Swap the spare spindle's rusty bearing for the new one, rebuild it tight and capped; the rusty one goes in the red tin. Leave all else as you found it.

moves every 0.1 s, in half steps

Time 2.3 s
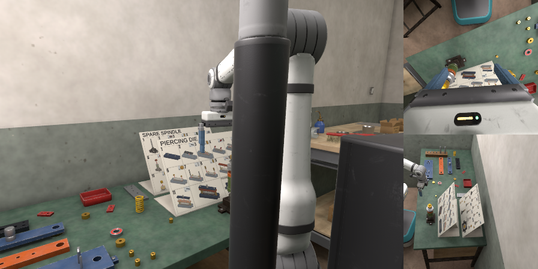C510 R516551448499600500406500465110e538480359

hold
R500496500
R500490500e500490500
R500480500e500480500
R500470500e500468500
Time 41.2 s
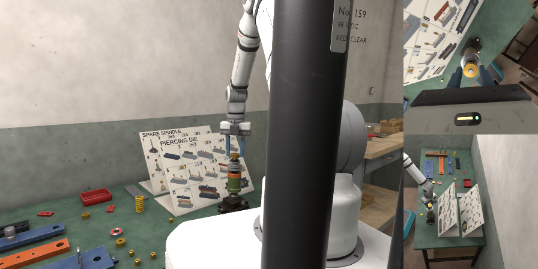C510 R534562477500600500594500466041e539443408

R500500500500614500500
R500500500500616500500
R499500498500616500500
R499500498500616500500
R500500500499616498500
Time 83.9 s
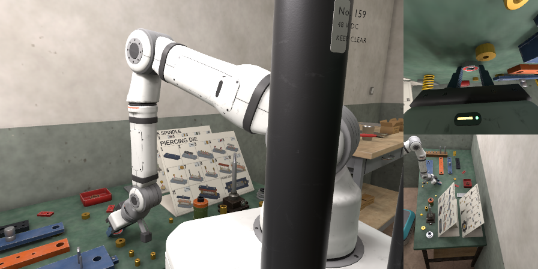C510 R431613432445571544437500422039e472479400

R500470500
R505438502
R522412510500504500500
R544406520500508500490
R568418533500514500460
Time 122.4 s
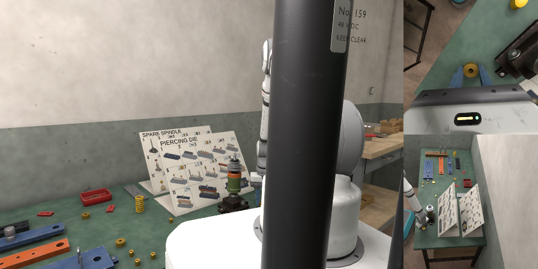C510 R564614480500600500401500514035e557477432

R500500500500500500465
hold
R500500500
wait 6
R500472500
R500440500500496500500
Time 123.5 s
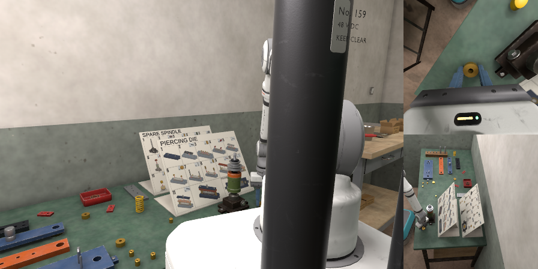C510 R564613480500600500401500514035e557475432

R501404502500472500500
R501390497500444500500
R500394500500418500500
R500408500499400498500
R501416502499390498500
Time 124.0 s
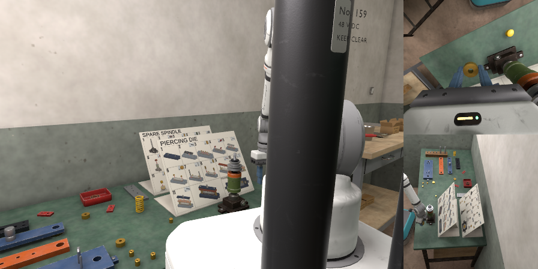C510 R564588480500600501408500461035e556458422

R500418500498386501500
R502418499498386501500
R500418500500388500500
R498420501500388500500
R496422500500388500500
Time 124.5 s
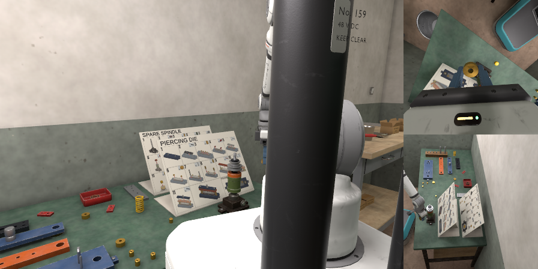C510 R564568480500600500483500401035e554447412

R484430498500388500500
R466442498500388500500
R436462494498388501500
R412478494498388501500
R396492492500392500500
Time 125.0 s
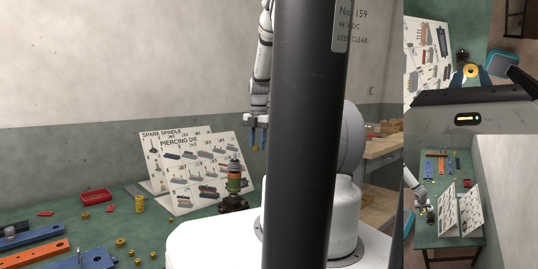C510 R552555479500600500573500432035e548441406

R395498491500400500500
R416500490500424500500
R445500494501450502500
R473500499499474503500
R491500500
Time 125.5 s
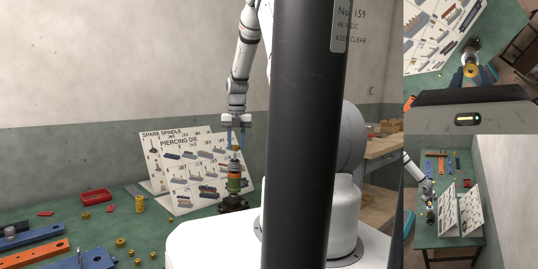C510 R534555477500600500599500485035e539440404

hold
hold
R501508497
R501520497
R502526499
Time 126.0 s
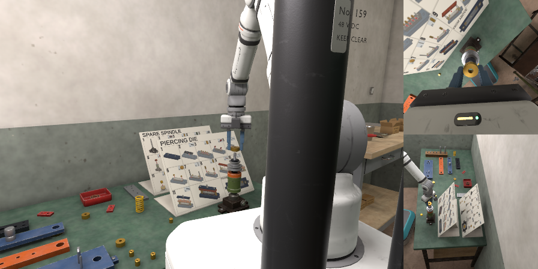C510 R533557477500600500599500486035e539440405

R500526500
R500524500502500499500
R499524498
R500516500
hold
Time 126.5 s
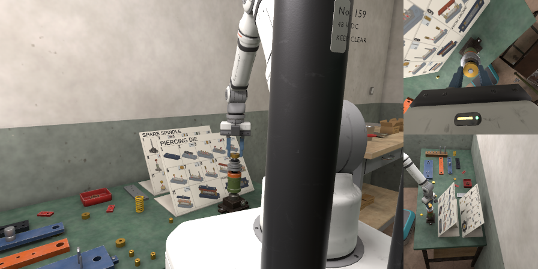C510 R533563477500600500599500486035e539443408

hold
R502504499500550500500
R502504499500600500500
R502504499500626500500
R502504499500628500500
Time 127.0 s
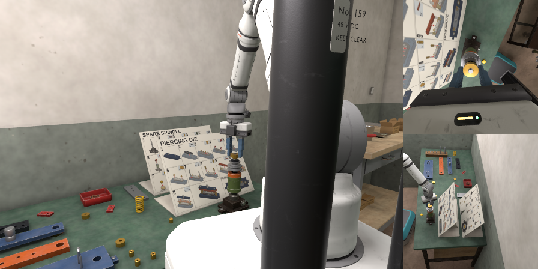C510 R533563477500600500577500436035e539443408

R502504499500628500500
R502504499500628500500
R504504498500628500500
R504504498502630499500
R503504497502630499500
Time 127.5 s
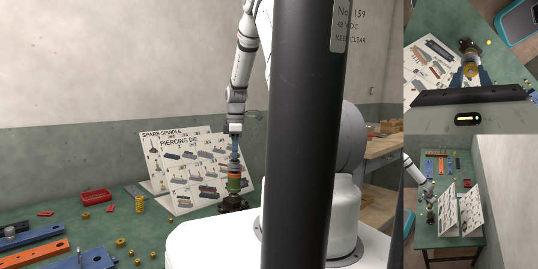C510 R533563477500600500476500403035e539443408

R503502497500628500500
R503502497500628500500
R503502497500628500500
R503502497500628500500
R503502497500628500500
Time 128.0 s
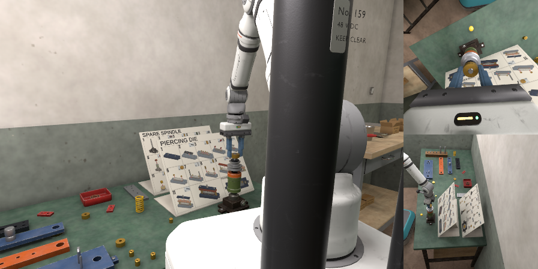C510 R533563478500600501402500480035e539443408

R502502495500630500500
R500502496500630500500
R500502496500628500500
R500502496500628500500
R500502496500628500500
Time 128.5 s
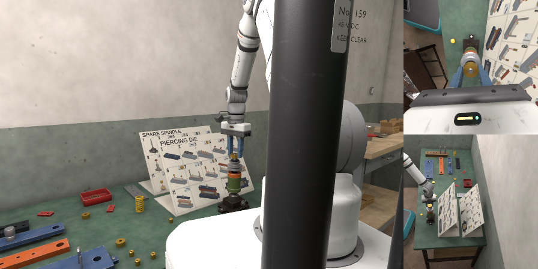C510 R534563478500600501440500580035e539443408

R500502496500628500500
R498502496501628502500
R499502498501628502500
R499502498501628502500
R499502498500628500500
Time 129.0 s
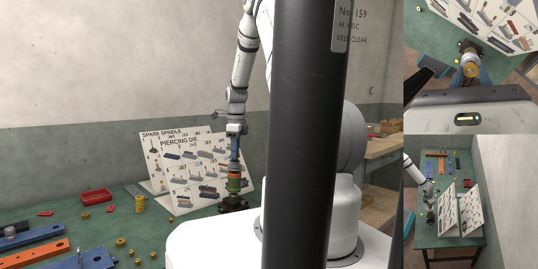C510 R534563477500600500546500589035e539443408

R499502498500628500500
R499502498500620500500
R500502500500580500500
hold
hold
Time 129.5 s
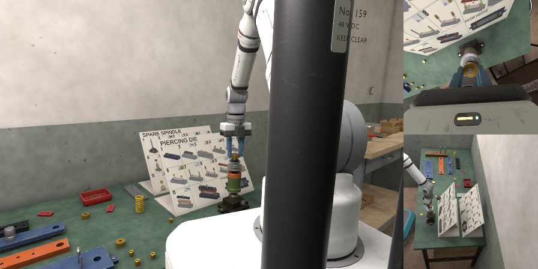C510 R533563477500600500596500530035e539443408

hold
R500502500500502500510
R500502500500502500506
hold
hold
R502500499500472500500
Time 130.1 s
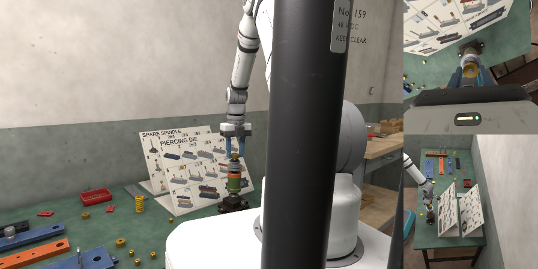C510 R533564477500600500596500529041e539443409

R501500497500424500500
R500500500500388500500
R498498501500376500500
R500498500500374500500
R500498500500374500500
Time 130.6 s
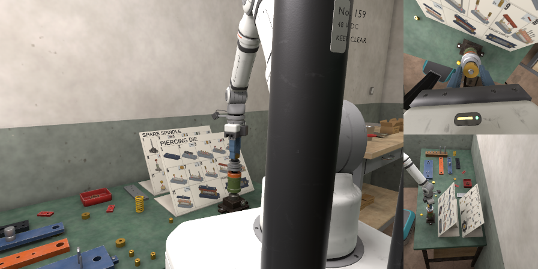C510 R533564477500600500537500593041e539443408

R500500500500374500500
R500500500500372500500
R500500500498372501500
R500498500498374501500
R500498500500374500500
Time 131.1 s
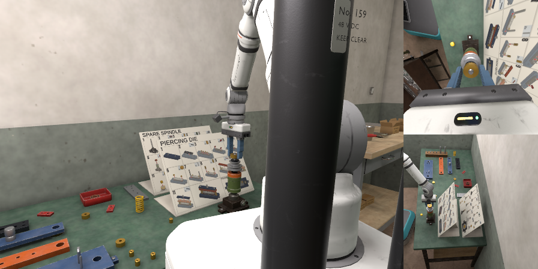C510 R533564477500600500433500574041e539443409

R502500499500374500500
R500500500500374500500
R500500500500374500500
R500498500500372500500
R500498500499372498500
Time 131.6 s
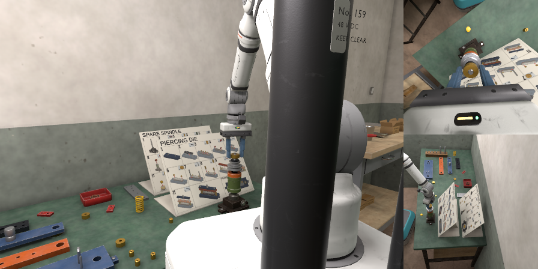C510 R533563477500600501404500471041e539443408

R500500500499374498500
R500500500500374500500
R500500500498374501500
R502498499500372500500
R500500500500372500500
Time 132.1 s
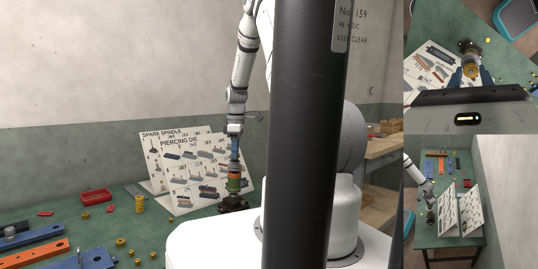C510 R534563477500600500485500401041e539443408

R500500500500374500500
R500500500500374500500
R500500500500374500500
R500498500500374500500
R500498500500374500500
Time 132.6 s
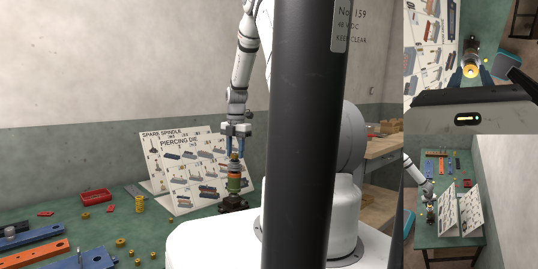C510 R534563477500600500582500443041e539443408

R500498500500400500460
R500500500500446500500
hold
hold
R502500499500528500500
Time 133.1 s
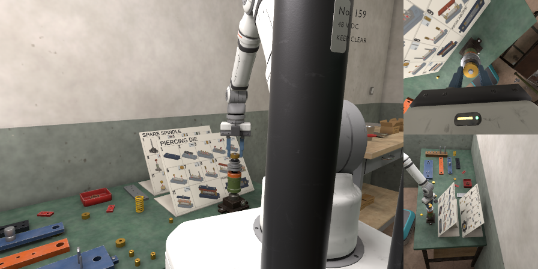C510 R533563477500600500599500486035e539443408

R502500499500576500500
R502500499500612500500
R500500500500624500500
R500500500500626500500
R500500500500628500500
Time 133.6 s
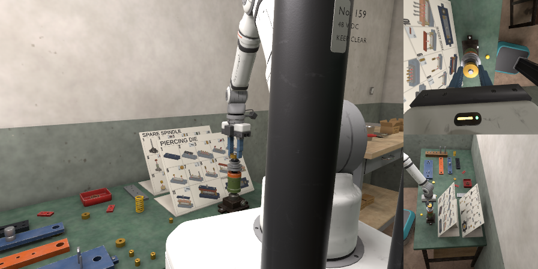C510 R533563477500600500551500414035e539443408

R500500500500628500500
R500500500500626500500
R500500500500626500500
R500500500502628499500
R500500500502628499500
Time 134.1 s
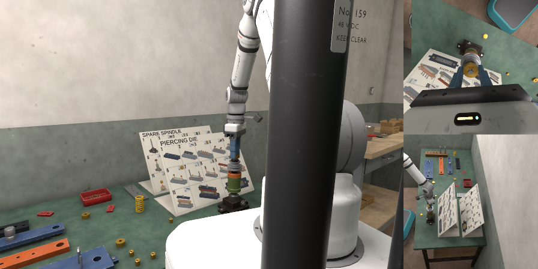C510 R533563477500600500444500417035e539443409

R500500500500626500500
R500500500500626500500
R500500500502626499500
R500500500502628499500
R500500500500628500500
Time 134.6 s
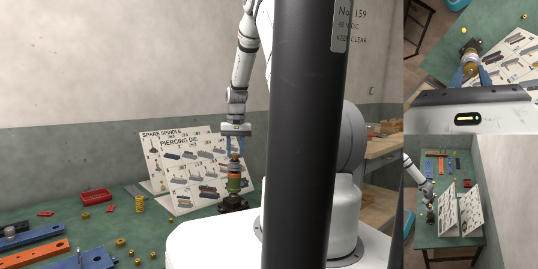C510 R533563477500600500401500514035e539443408

R501500502500626500500
R501500502500626500500
R503500501500628500500
R502500499499628498500
R502500499499626498500
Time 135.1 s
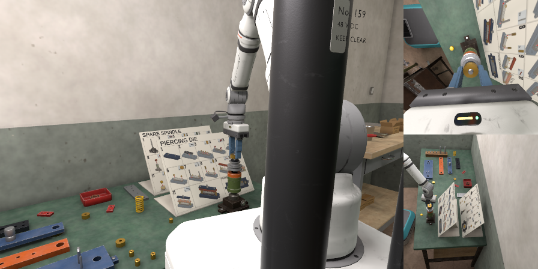C510 R533564477500600500470500595035e539443409

R502500499500626500500
R502500499500628500500
R502500499500628500500
R502500499500626500500
R502500499500626500500
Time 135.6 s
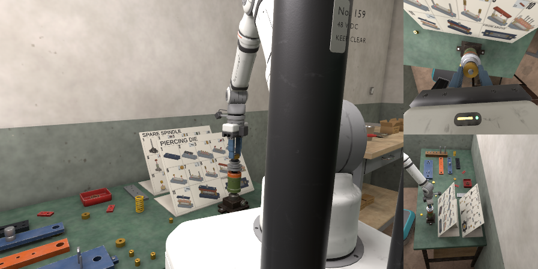C510 R533564477500600500573500568035e539443409

R502500499500600500500
R502500499499552498500
R502500499499516498500
hold
hold
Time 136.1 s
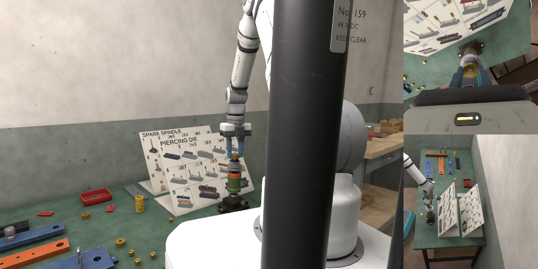C510 R533564477500600500596500529035e539443409

R502500499500500500510
R502500499500500500506
hold
hold
R498498501500472500500
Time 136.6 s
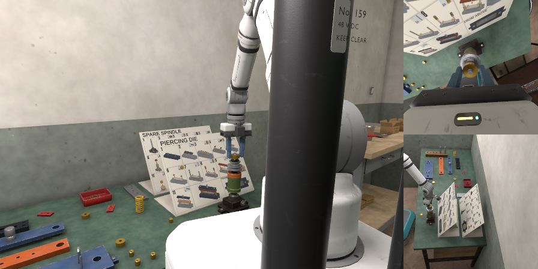C510 R534564477500600500596500529041e539443409

R500498500500424500500
R500500500500388500500
R500500500500376500500
R500500500500374500500
R500500500500372500500
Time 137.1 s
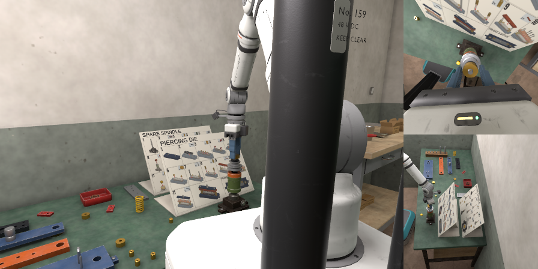C510 R534564478500600500538500593041e539443409

R499500498500372500500
R500500500500374500500
R500498500500374500500
R500498500498374501500
R500500500498374501500
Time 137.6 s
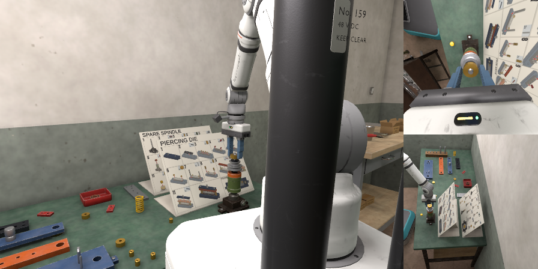C510 R533564477500600500433500574041e539443409

R500500500500374500500
R502500499500372500500
R501498497500372500500
R500500500500374500500
R500500500500374500500
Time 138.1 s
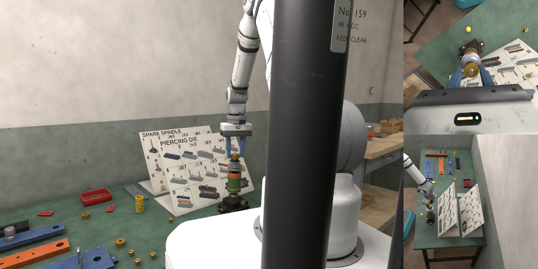C510 R534564477500600500404500471041e539443409

R500500500499374498500
R500500500499374498500
R500500500500372500500
R500500500500372500500
R500498500500374500500
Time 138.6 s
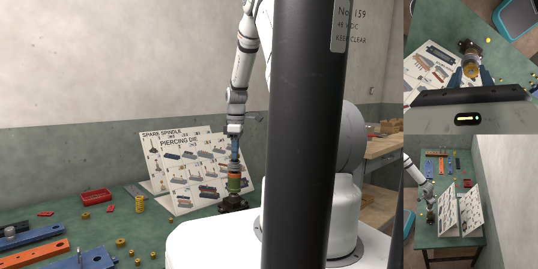C510 R534564477500600500485500401041e539443409

R500498500500374500500
R500500500500374500500
R502500499500374500500
R499500498500372500500
R500498500500372500500
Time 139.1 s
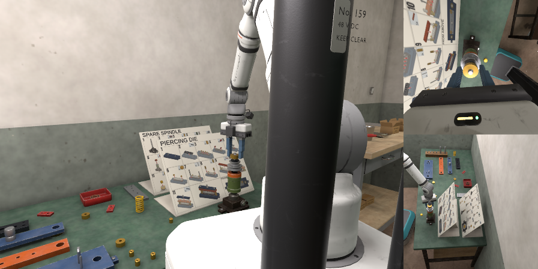C510 R534564477500600501582500443041e539443409

R500500500500400500460
R500500500500448500500
hold
hold
R502500499500528500500
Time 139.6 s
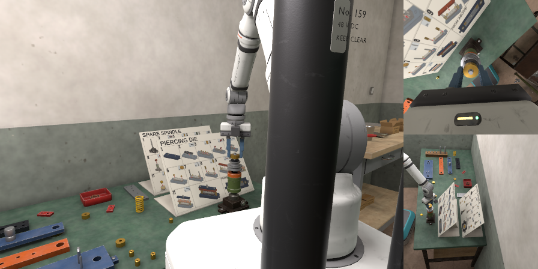C510 R533564478500600501599500486035e539443409

R502500499500576500500
R502500499500612500500
R500500500500624500500
R500500500500626500500
R500500500500628500500
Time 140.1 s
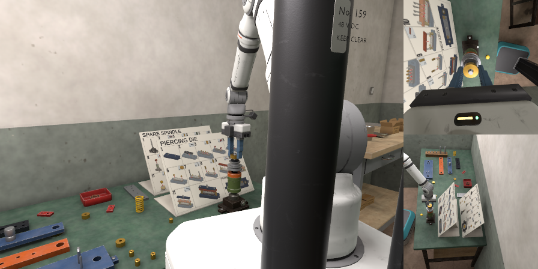C510 R534564477500600500551500414035e539443409

R500500500500628500500
R500500500500626500500
R500500500500626500500
R500500500500626500500
R500500500502628499500
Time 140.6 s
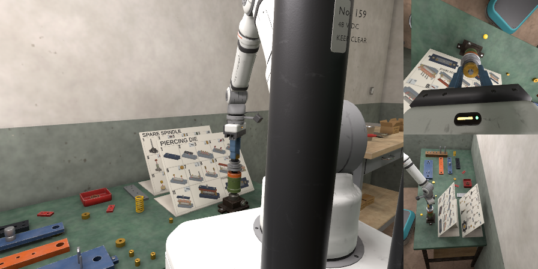C510 R534564477500600500444500417035e539443409

R500500500502628499500
R500500500502626499500
R501500502502626499500
R501500502502628499500
R501500502502628499500
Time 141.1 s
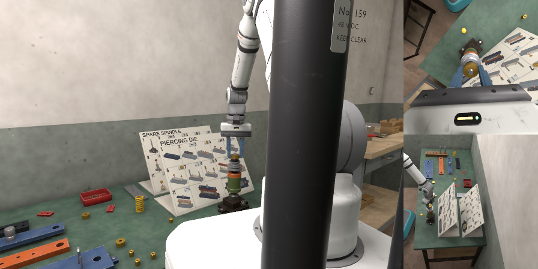C510 R533564477500600500401500515035e539443409

R501500502502626499500
R501500502502626499500
R503500501499626498500
R503500501500626500500
R503500501500628500500
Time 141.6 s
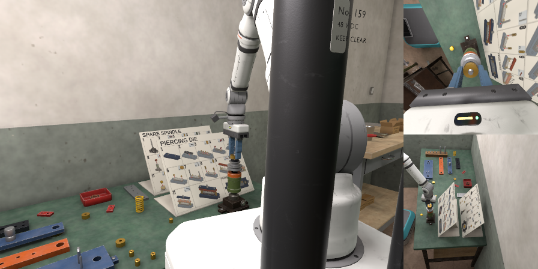C510 R533564477499600500470500595035e539443409

R503500501499628498500
R503500501499626498500
R502500499500626500500
R502500499502628499500
R502500499500628500500
